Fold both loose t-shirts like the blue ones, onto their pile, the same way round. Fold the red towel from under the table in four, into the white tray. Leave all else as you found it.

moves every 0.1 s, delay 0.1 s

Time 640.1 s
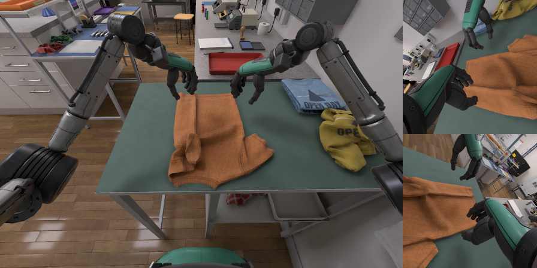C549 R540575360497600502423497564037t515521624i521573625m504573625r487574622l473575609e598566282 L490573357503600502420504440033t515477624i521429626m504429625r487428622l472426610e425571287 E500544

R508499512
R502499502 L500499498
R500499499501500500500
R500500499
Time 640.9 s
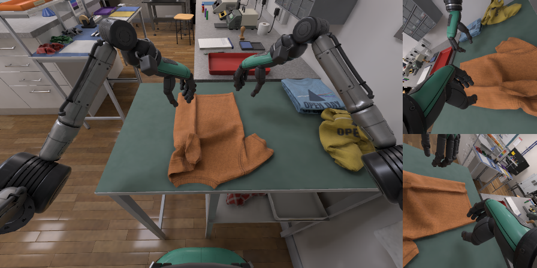C549 R541577371497600502423497563040t515519624i521574625m504574625r487574622l473577609e594564286 L488574348503600502414503450024t515473624i521435626m504433625r487432622l472431610e422573285 E500544

R494512538501496500500 L493511465500517500500t501491498i500506498m500503499r500507500l500507500
R494513533501496500500 L497511470499517500500t500497500i500505500m500505500r500505500l500505500
R494514530501496500500 L500511473499517500500t500497500r500504500l500505500
R494513530501497500500 L501511474500516500500t499499501m500504500
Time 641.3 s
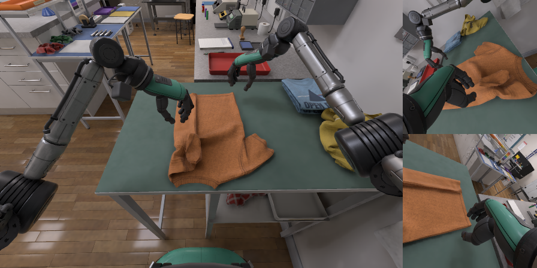C549 R538583386497600501418497558040t515519624i521574625m504574625r487574622l473577609e582557295 L486579334503600501404503473014t515468624i521440625m504437625r487439622l472437610e417577278 E500544

R495510522501498499500 L500509480500512500500t500498500i500502500m500501500
R497505510 L499504491499506500500t501488497i500507498m500504499
L500500497t500498500i500501500m500501500
Lt500502501i500498500
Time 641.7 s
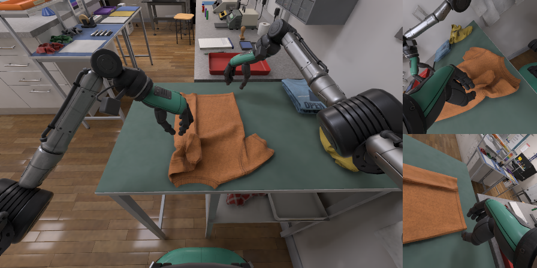C549 R537586394498600501417497556040t515519624i521574625m504574625r487574622l473577609e572549300 L486582327503600501401503487004t516461623i521445625m504441625r487440622l472439610e415579274 E500544

Li500496501
R495500500500503500500t500505500i500495500m500495500r500495500l500496500 L500503498t500502500i500499500r500503500l500503500
R485501499500507500500 L500508495t500495499i500503500m500501500
R477501497500510500500t501503500i500499500m500499500l500496500 L500512492t500498500i500502500m500502500
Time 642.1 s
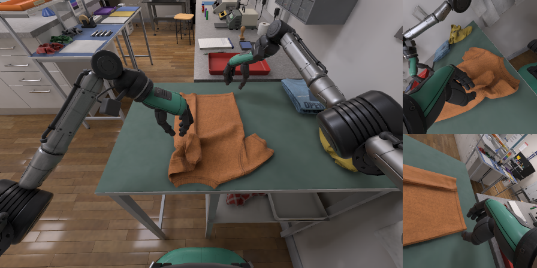C549 R535586394497600502419497558035t515521624i521571625m504572625r487572622l472575609e572550300 L486583327503600500401503487009t515465624i521442625m504441625r487441622l472440610e414580274 E500544

R476501497501511500500t501510498i500495499m500498499 L500513490t500497499i500502499m500501499
R476501498501512500500t500501500i500499500m500499500 L501513490t501491497i500505498m500503499
R476502498500512501500t500506499i500496499m500497500 L501513491t500499500i500501500m500500501
R477502497500511501500t500498501i500499501m500499501r500497500l500498500 L500512493t500496499i500502500m500501500
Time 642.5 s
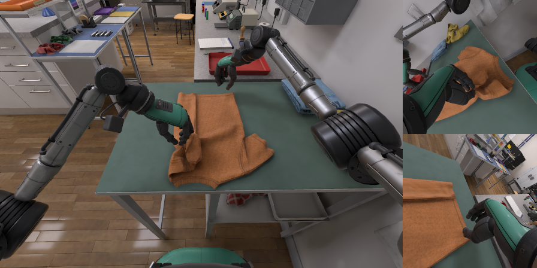C549 R524587393498600503430497572026t515527624i521568625m504569625r487569622l472572609e571555299 L487589323503600501401503487000t516458622i521446624m504443624r487443622l472441610e413582269 E500544

R478504497500509500500t500500501i500499500l500497500 L501509495t501493497i500504498m500502499
R479505497500509500500t501507498i500496499m500498499 L501507497t499504501i500498500m500501500
R480505497500509500500t500501500i500498500m500499500 L501507498t500502501i500499500
R479506497500509500500t500498500i500501500m500498500 L501507499
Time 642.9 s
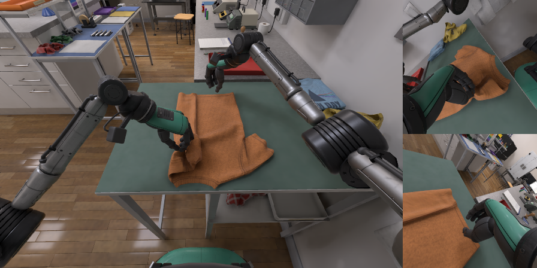C549 R515589392498600503442497581020t516531623i521565625m504568625r487567622l472569609e568558298 L487593321503600501401503487000t515459623i521445624m504444625r487443622l472441610e412584266 E500544

R479505497500509500500t499496501 L501507499t501496499i500503500m500501500
R484504498501507499500i500501500 L503506499t501494498i500504499m500502499r500503500l500501500
R492502499 L506503499t499504501i500498501m500499500r500501500l501500500
R499500499500501500500 L509500499t499505502m500499501
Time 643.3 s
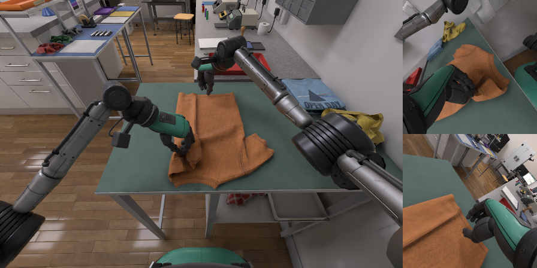C549 R507591391499600503451496587024t515528624i521566625m504566625r487567622l472569609e564560298 L488596320503600500401503487000t516458623i521447624m504445625r487444622l472442610e412585265 E500544

L510499500m500499501r500499500
L509499500
L508499500
L509499500
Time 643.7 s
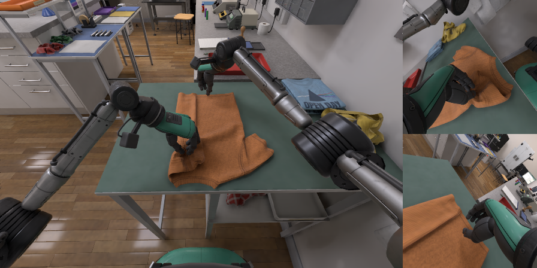C549 R507591391499600503452497587024t515528624i521566625m504566625r487567622l472569609e564560298 L492596320503600500401503487004t515463625i521444625m504444626r487444622l473442610e415585267 E500544

L509499500
L509500499
L510500499
L510500500
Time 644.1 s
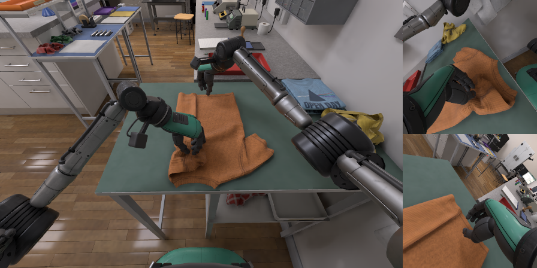C549 R507591391499600503452497587024t515528624i521566625m504566625r487567622l472569609e564560298 L497596320503600500401503487004t515463625i521444625m504444626r487444622l473442610e417586269 E500544

L510500500
L510500500
L510500500
L510500500
